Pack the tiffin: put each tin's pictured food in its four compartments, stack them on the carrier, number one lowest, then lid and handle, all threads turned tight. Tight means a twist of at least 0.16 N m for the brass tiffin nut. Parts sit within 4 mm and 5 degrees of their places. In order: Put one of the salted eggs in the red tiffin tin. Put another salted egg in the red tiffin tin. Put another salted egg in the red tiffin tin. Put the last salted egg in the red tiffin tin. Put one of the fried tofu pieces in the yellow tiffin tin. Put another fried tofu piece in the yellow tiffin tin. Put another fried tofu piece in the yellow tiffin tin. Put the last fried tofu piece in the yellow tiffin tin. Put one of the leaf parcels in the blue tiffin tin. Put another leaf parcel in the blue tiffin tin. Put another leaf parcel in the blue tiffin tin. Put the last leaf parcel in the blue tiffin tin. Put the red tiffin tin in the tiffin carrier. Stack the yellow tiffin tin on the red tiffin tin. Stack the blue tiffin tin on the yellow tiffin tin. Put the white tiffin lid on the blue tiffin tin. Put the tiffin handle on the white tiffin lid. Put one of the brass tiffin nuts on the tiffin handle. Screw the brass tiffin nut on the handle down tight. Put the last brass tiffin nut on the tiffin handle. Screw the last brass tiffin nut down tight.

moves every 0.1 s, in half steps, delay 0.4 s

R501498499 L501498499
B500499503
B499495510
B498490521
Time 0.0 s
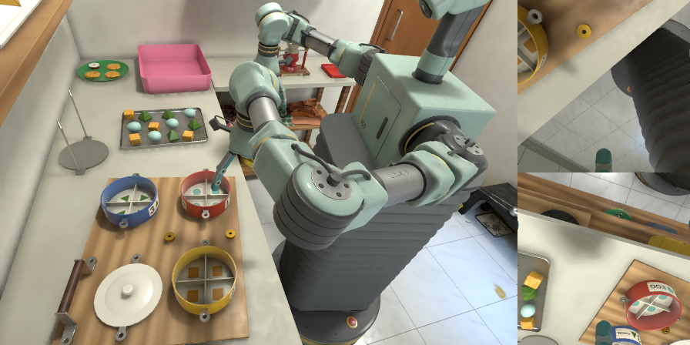C544 R515619469500600500505500400142t500418647i571541647m429541647e538580532 L505622377500600500495500600142t500582647i571459647m429459647e528568311

B497485532
B496480542
B496475551
B495471559
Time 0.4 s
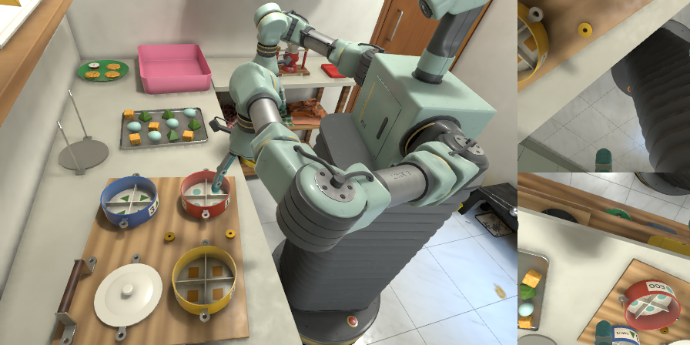C544 R514619468500600500507500400142t500418647i571541647m429541647e537580532 L505622376500600500493500600142t500582647i571459647m429459647e529568311

B495468567
R501498501 L501498501 B495465573
B495463578
B494461582
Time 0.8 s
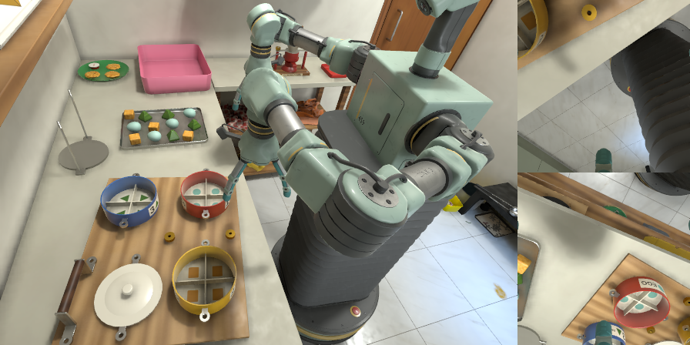C544 R508619463500600500521500402142t500418647i571541647m429541647e520580529 L513622371500600500479500598142t500582647i571459647m429459647e546568310

B494460584
B495459585
B495460584
B494461582
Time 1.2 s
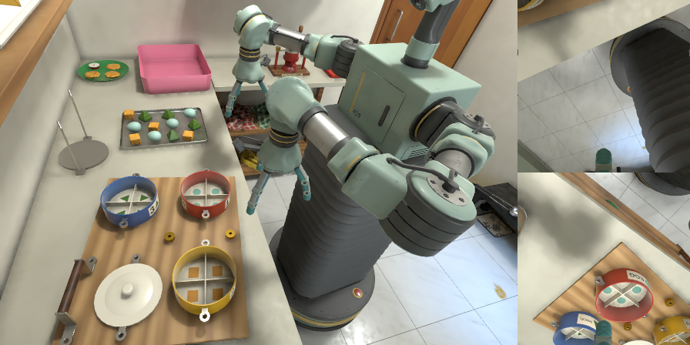C544 R500619454500600500542500409142t500418647i571541647m429541647e497580521 L525622366500600500458500591142t500582647i571459647m429459647e571568313

B494463578
B495465573
B495468567
B495471560
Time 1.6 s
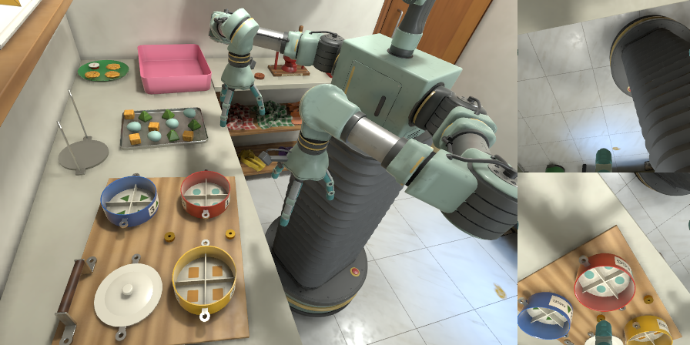C544 R494619443500600500563500422142t500418647i571541647m429541647e475580507 L539622363500600500437500578142t500582647i571459647m429459647e597568322

B496475551
B497480542
B497485532
B498490522
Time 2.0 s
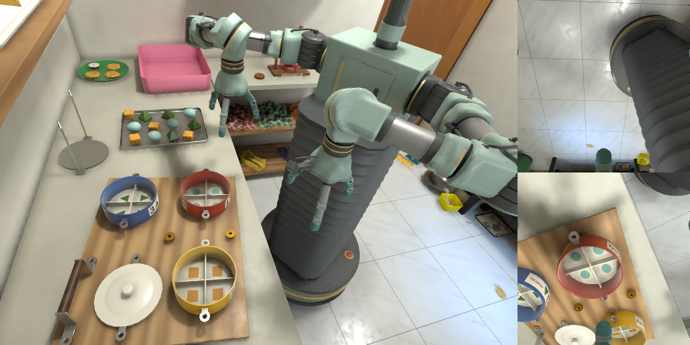C544 R491619432500600500577500436142t500418647i571541647m429541647e460580492 L551622363500600500423500564142t500582647i571459647m429459647e615568335

B499495511
hold
hold
hold
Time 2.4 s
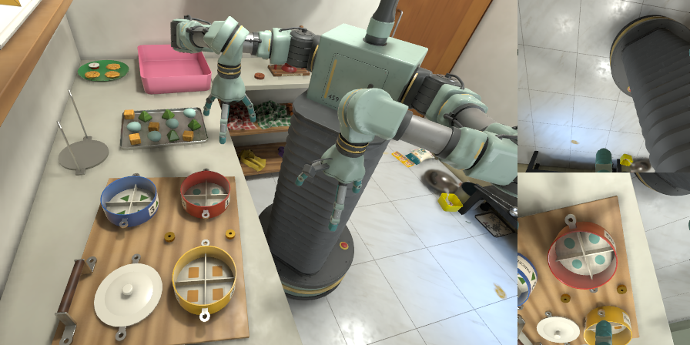C544 R490619427500600500583500444142t500418647i571541647m429541647e453580483 L557622364500600500417500556142t500582647i571459647m429459647e624568342

hold
R493502510500498500500t500502500i499499500m501499500
R481506521t500510500i492495500m508495500
R461516537500494500500t500512500i490494500m510494500
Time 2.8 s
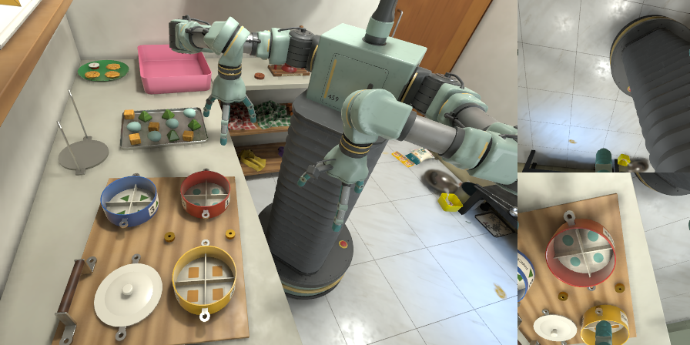C544 R490619426500600500583500444142t500418647i571541647m429541647e453580482 L557622364500600500417500556142t500582647i571459647m429459647e624568342

R444522551500492500500t500510500i491495500m509495500
R428530566500488500500t500507499i491495499m509495499
R418534576500488500500t500506500i491495500m509495500
R415538581499486501500t500505500i491495500m509495500
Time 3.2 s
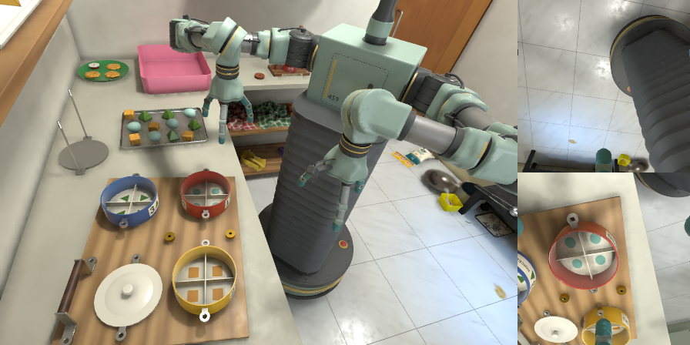C544 R487620429500600500584500446131t500427647i564537647m436537647e453581488 L557622364500600500417500556142t500582647i571459647m429459647e624568342

R417538584499486501500t500506500i490494500m510494500
R424538589501486501500t500507500i490494500m510494500
R433538595501486501500t500508500i490494500m510494500
R440540599501486501500t500508500i490494500m510494500
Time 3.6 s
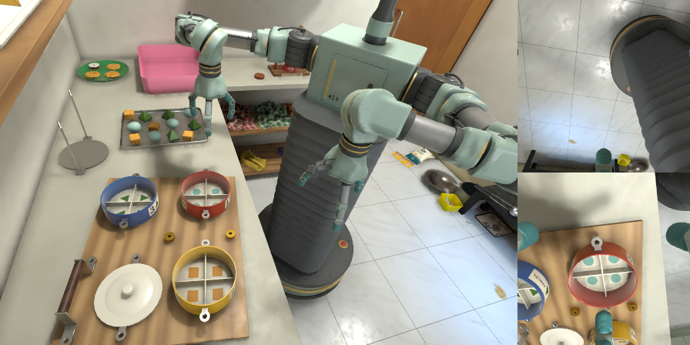C544 R474626440501600500587499451111t500435647i554531647m446531647e453583503 L557622364500600500417500556142t500582647i571459647m429459647e624568342

R444540603499486501500t500508500i490494500m510494500
R447540606500486500500t500508500i491495500m509495500
R448538608500486500500t500508500i495498500m505498500
R451538608501486501500t500511500i497498500m503498500
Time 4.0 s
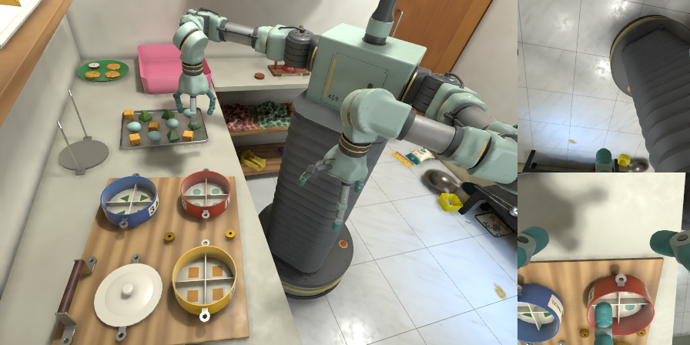C544 R460634457501600500591500459088t500443647i543525647m457525647e458584524 L557622364500600500417500556142t500582647i571459647m429459647e624568342

R456538608500486503500t500503500i496498499m504498499
R465538611500486503500t500512498i483490495m517490495e554490568
R473538614500486500500t500505500i499500500m501500500
R480536618500488500500t500511498i491495497m509495497
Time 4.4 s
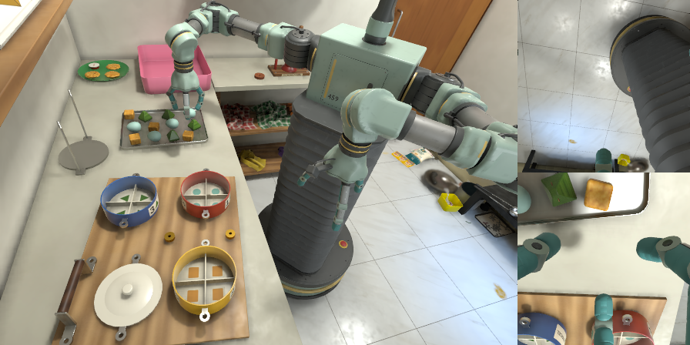C544 R450641476501600500595499468068t500453647i534520647m466520647e467582543 L557622364500600500417500556142t500582647i571459647m429459647e624568342

R486538618500488500500t500500501i508505502m492505502
R489534610501488501500
R492528596501488501500
R495520573501492501500t500498500
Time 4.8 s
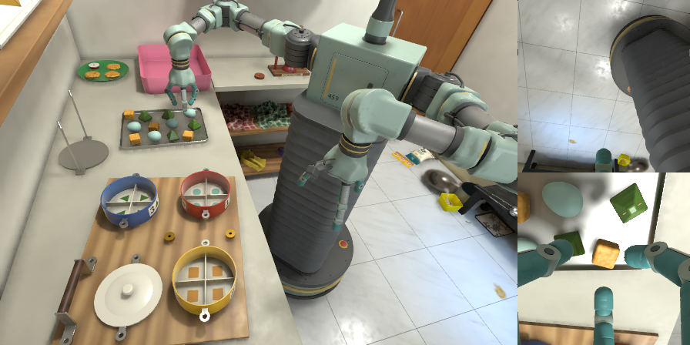C544 R443649497500600500597500476048t500463646i526515645m474515645e478580556 L557622364500600500417500556142t500582647i571459647m429459647e624568342

R497512549500494500500
R499506525
hold
hold
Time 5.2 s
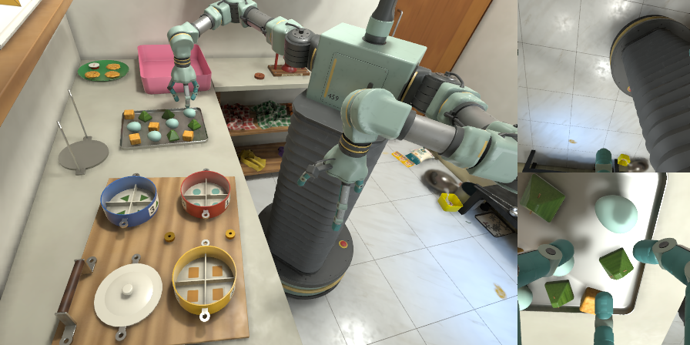C544 R441655516500600500599500484057t500463647i531518646m469518646e487577564 L557622364500600500417500556142t500582647i571459647m429459647e624568342

hold
hold
hold
R506494500
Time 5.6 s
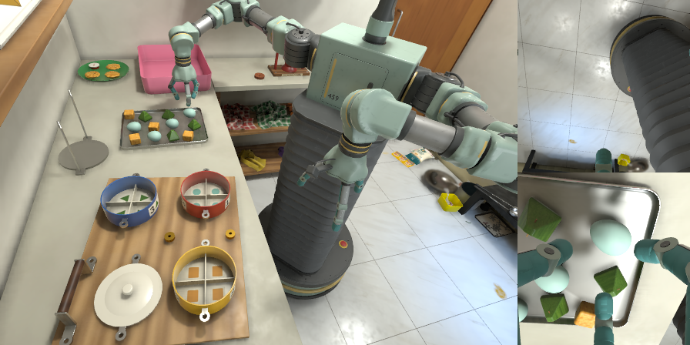C544 R440657521501600500599500486059t500462646i532519647m468519647e490576566 L557622364500600500417500556142t500582647i571459647m429459647e624568342

Re503508503
hold
R503496500
hold
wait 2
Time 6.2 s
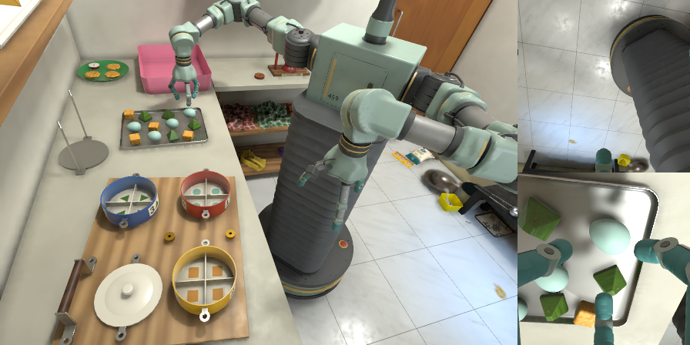C544 R441657521500600500599500486059t500462646i532519647m468519647e490576566 L557622364500600500417500556142t500582647i571459647m429459647e624568342

R498512504
R496528507499498501500
R493550510
R493562510500498503500
R494562508
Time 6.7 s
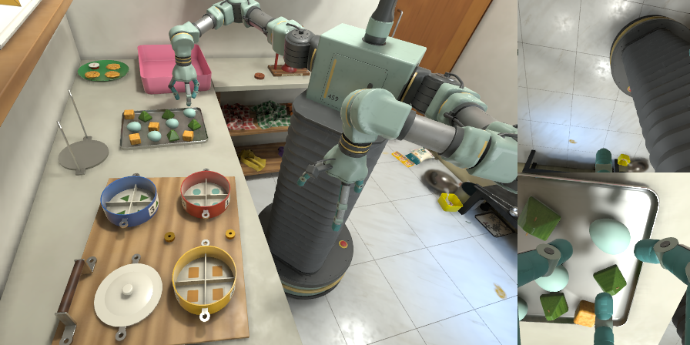C544 R441657521500600500599500486059t500462646i532519647m468519647e491577567 L557622364500600500417500556142t500582647i571459647m429459647e624568342

R498552504
R501534501
R503518500
R503506500
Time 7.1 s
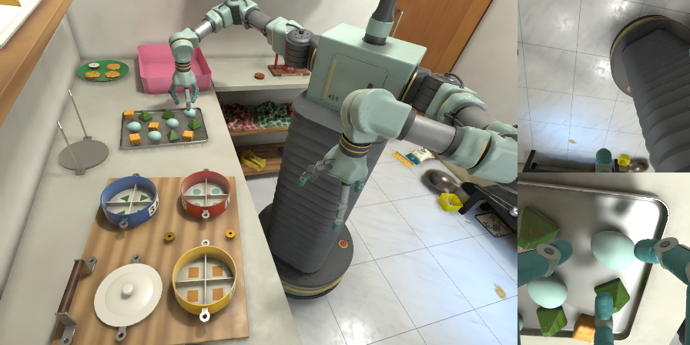C544 R439665522500600500599500487059t500462646i532519647m468519647e489579565 L557622364500600500417500556142t500582647i571459647m429459647e624568342

hold
hold
hold
Ri498499501m502499501
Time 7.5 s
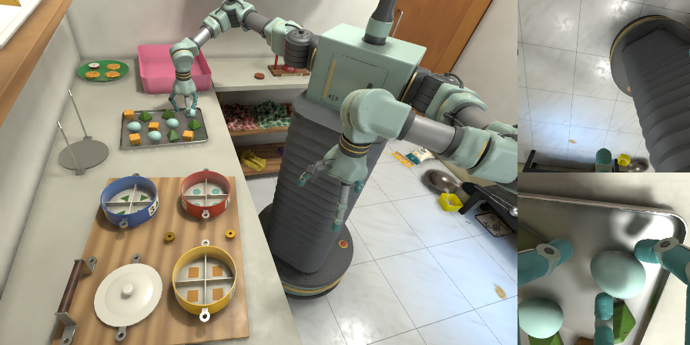C544 R439673523499600500599501487059t500462646i532519647m468519647e487581564 L557622364500600500417500556142t500582647i571459647m429459647e624568342

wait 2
Ri498499501m502499501
Ri498499501m502499501
hold
Ri498498500m502498500
Ri497498500m503498500
Ri497498500m503498500
Ri497498500m503498500
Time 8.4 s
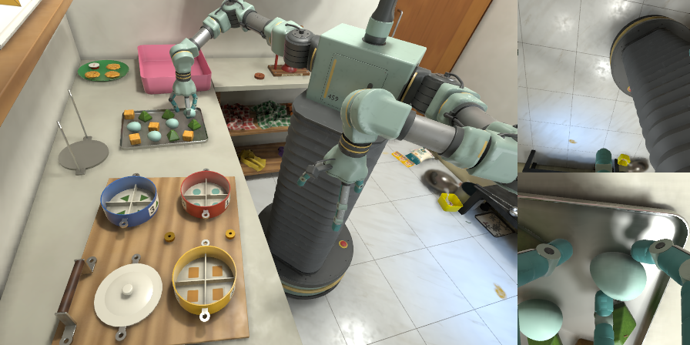C544 R439673522499600500599501487054t500462646i529517648m471517648e487581564 L557622364500600500417500556142t500582647i571459647m429459647e624568342

Ri497498500m503498500
Ri496498499m504498499
Ri496499499m504499499
R503496500
R503488500
R503478500
R503454500e511494509
R504432499e511492509
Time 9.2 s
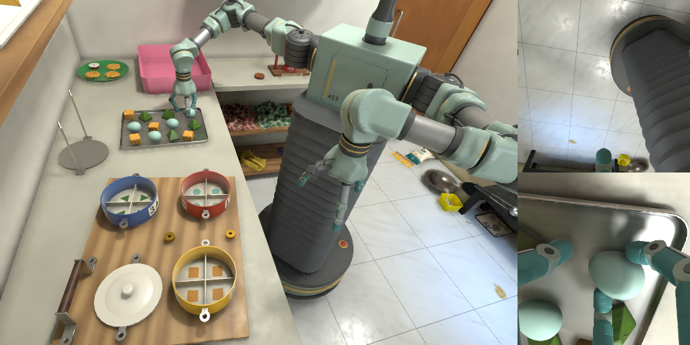C544 R439673522499600500599501487049t500462646i527514648m473514648e487581564 L557622364500600500417500556142t500582647i571459647m429459647e624568342

R507414485500502500500
R511410465500504500500
R518428435500508500500
R523446409500512500500
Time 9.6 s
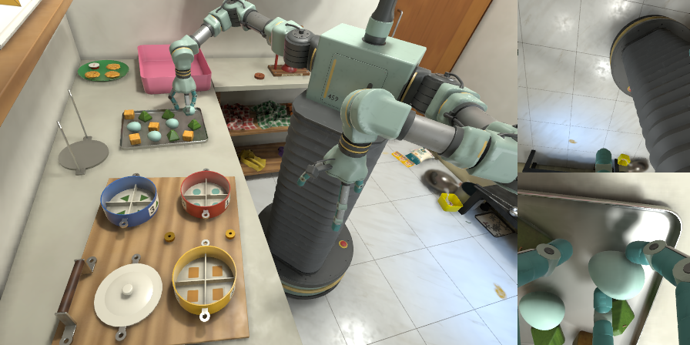C544 R439667522499600500599501487049t500462646i527514648m473514648e489580565 L557622364500600500417500556142t500582647i571459647m429459647e624568342

R530464386499516499500
R531474376500516500500e438522443
R534482371500518500500
R534486371500518500500
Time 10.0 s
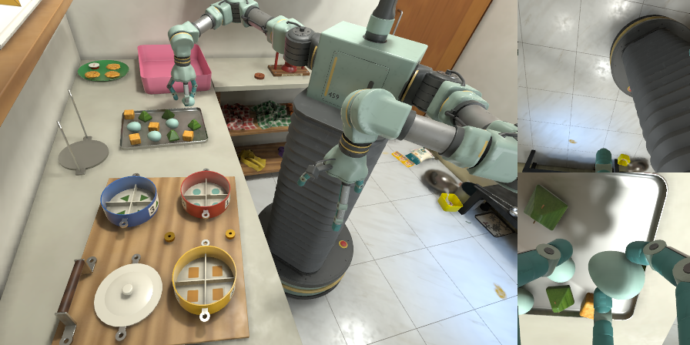C544 R441653512499600500598501482049t500462646i527514648m473514648e487577564 L557622364500600500417500556142t500582647i571459647m429459647e624568342

R533488369499518499500
R533492369499518499500
R534494368500518500500
R534494368500518500500
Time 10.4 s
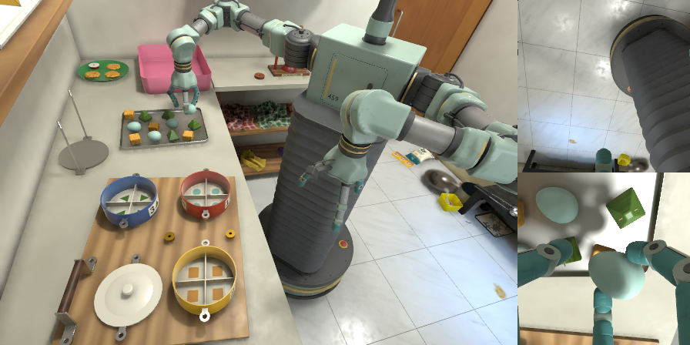C544 R446650492499600500596501473049t500462646i527514648m473514648e479580557 L557622364500600500417500556142t500582647i571459647m429459647e624568342

R536494369500518500500
R534496371497518500500
R534498371497518500500e459518370
R534502371499518501500e468516362
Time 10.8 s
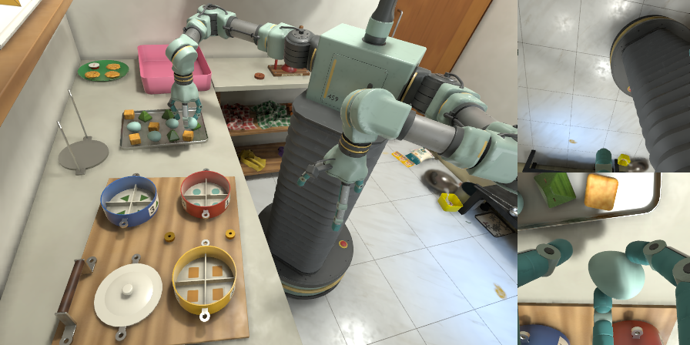C544 R451649468500600500593501462049t500462646i527514648m473514648e466584540 L557622364500600500417500556142t500582647i571459647m429459647e624568342

R533506369500518500500e475512361
R534508371500518500500e486518358
R531510379500516500500
R529504392499514501500
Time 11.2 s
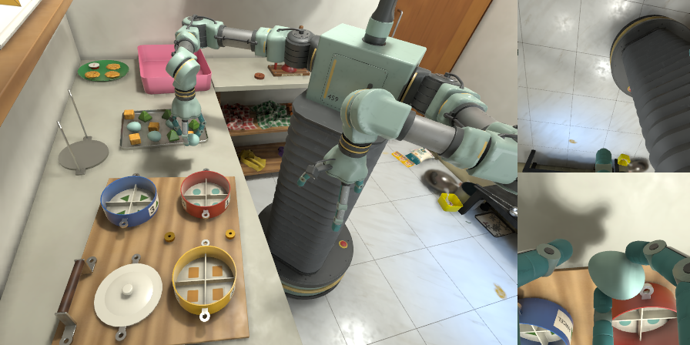C544 R458649441500600500587500450049t500462646i527514648m473514648e455589512 L557622364500600500417500556142t500582647i571459647m429459647e624568342

R522506418499512501500
R517502445
R509500472497504500500
hold
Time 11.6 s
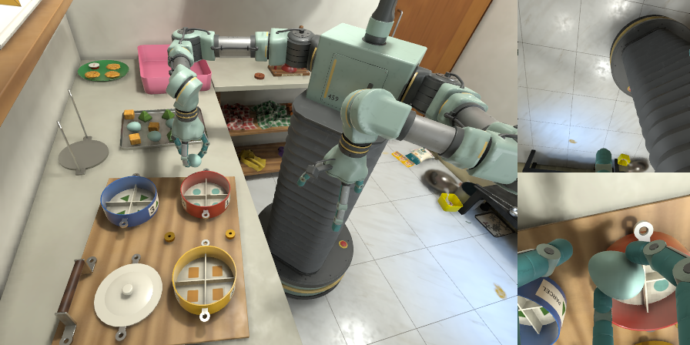C544 R463651418500600501581500442049t500462646i526514648m473514648e453592488 L557622364500600500417500556142t500582647i571459647m429459647e624568342

hold
R501496501500500500500
hold
hold
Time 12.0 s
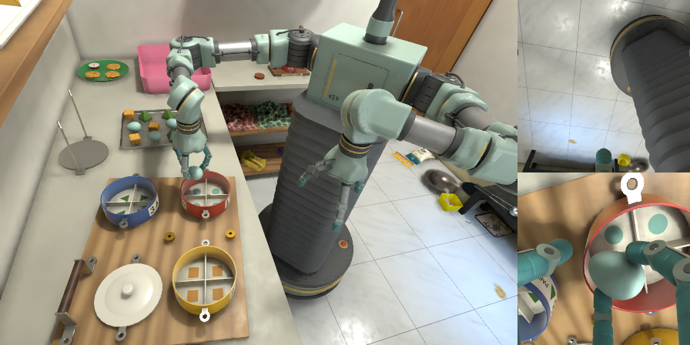C544 R465652411500600500579500439049t500462646i527514648m473514648e454593481 L557622364500600500417500556142t500582647i571459647m429459647e624568342

R506510500
R507524502
R508548503
R506560503501502501500
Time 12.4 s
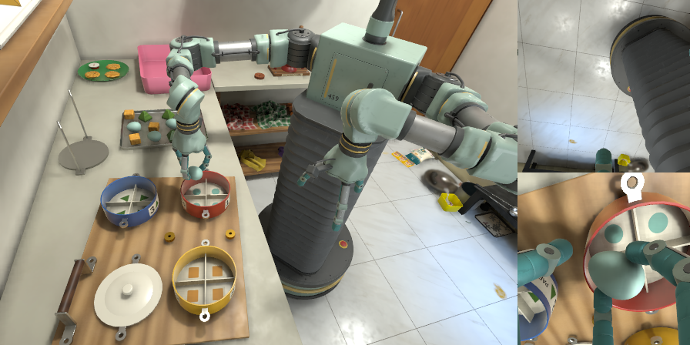C544 R465652411500600500579500439049t500462646i527514648m473514648e454593481 L557622364500600500417500556142t500582647i571459647m429459647e624568342

R504562502
R503552503
R501536501
R501520501
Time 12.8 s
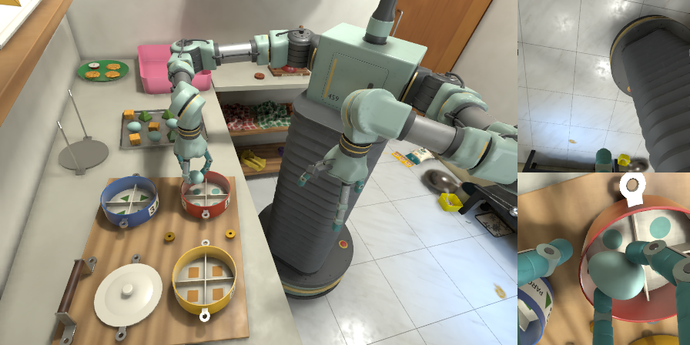C544 R465660411500600500579500438049t500462646i527514648m473514648e454597481 L557622364500600500417500556142t500582647i571459647m429459647e624568342

R501506501
hold
hold
hold
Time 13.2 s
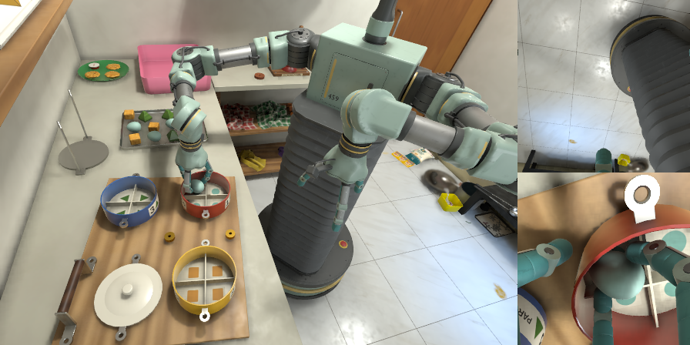C544 R465668411499600500578501438049t500462646i527514648m473514648e455601480 L557622364500600500417500556142t500582647i571459647m429459647e624568342

Ri503502500m497502500
hold
hold
Ri502501500m498501500
Ri502501499m498501499
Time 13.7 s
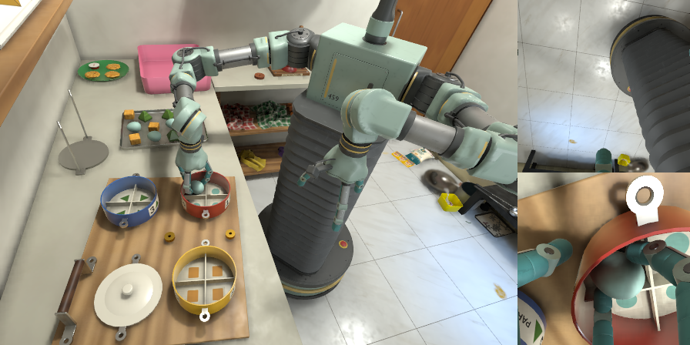C544 R465668411499600500578501438049t500462646i527514648m473514648e455602480 L557622364500600500417500556142t500582647i571459647m429459647e624568342

Ri502502499m498502499
hold
Ri501501499m499501499
hold
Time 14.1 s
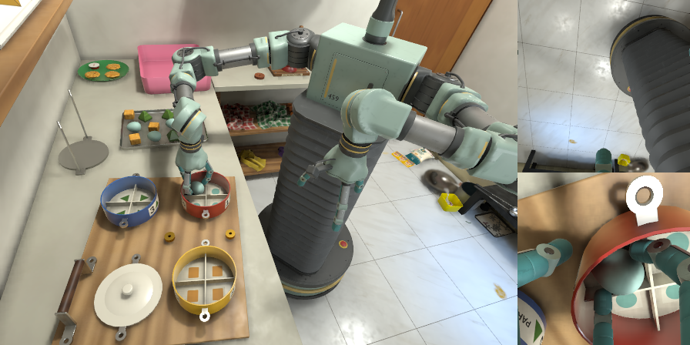C544 R465668411499600500578501438055t500462646i530516648m470516648e455602480 L557622364500600500417500556142t500582647i571459647m429459647e624568342

Ri500500499m500500499
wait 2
R503490500
R503478500
R501454504
R497436508
R487424524500504500500
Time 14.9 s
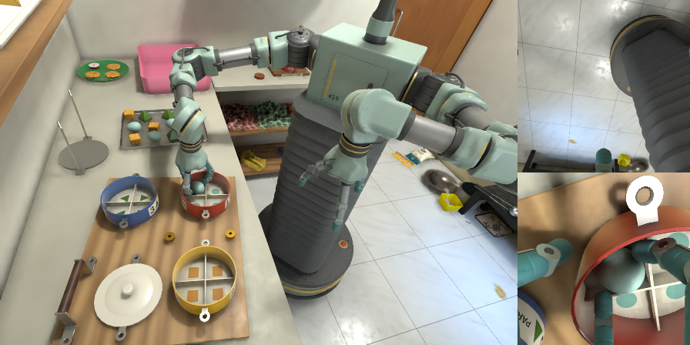C544 R465668411499600500578501438057t500462646i531518646m469518646e455601480 L557622364500600500417500556142t500582647i571459647m429459647e624568342

R475426540500508500500
R457442568500516500500
R443460588500520500500
R433478603500522500500
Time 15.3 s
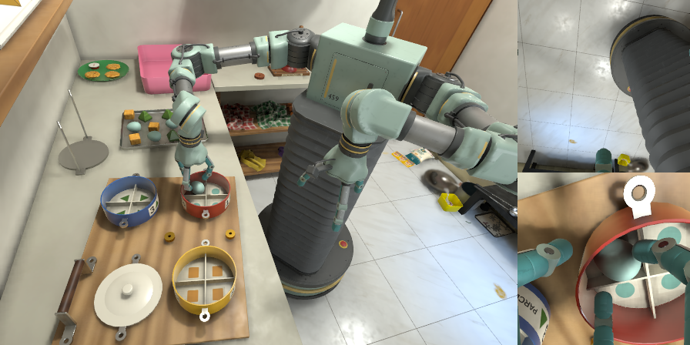C544 R465662412499600500578501438057t500462646i531518646m469518646e454598481 L557622364500600500417500556142t500582647i571459647m429459647e624568342

R428486607500522500500
R430492609500524500500
R428496607500524500500
R430500609500524500500
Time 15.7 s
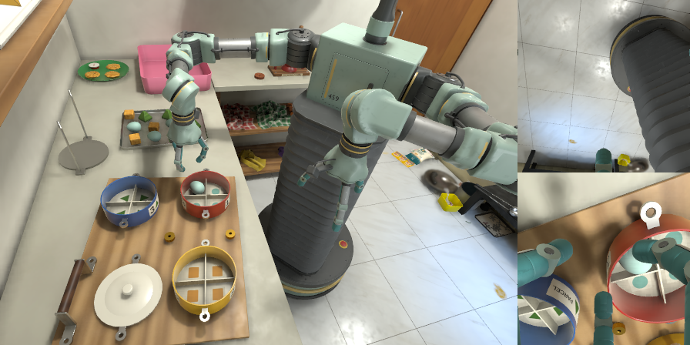C544 R458651422499600500573501432057t500462646i531518646m469518646e453592493 L557622364500600500417500556142t500582647i571459647m429459647e624568342

R428504610500524500500
R428506610501524501500
R430508609501524501500
R434510599501522501500
